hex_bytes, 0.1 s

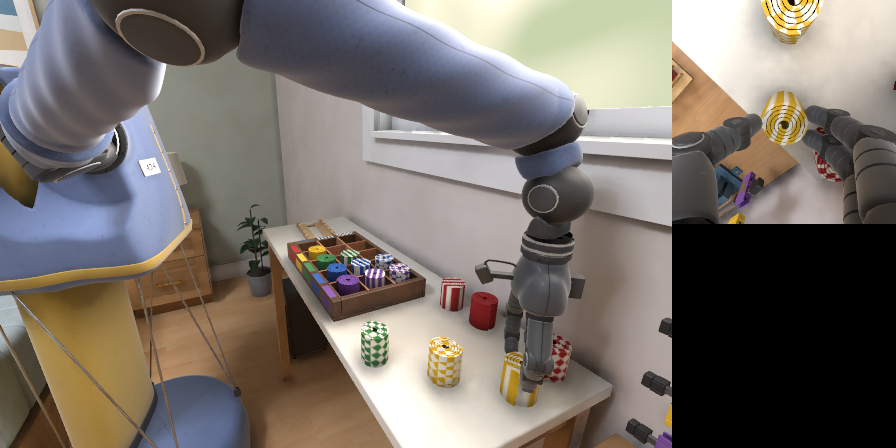R 282 365 406, 0 100 0, 38 0 93, 46, tips 0 -36 177, 15 33 179, -15 32 178. Base. Camera 434, -1 31 95, 100 3 0

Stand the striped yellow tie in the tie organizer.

800800800800800800CC480083E7EF8007DD7F78007E27F1800800800
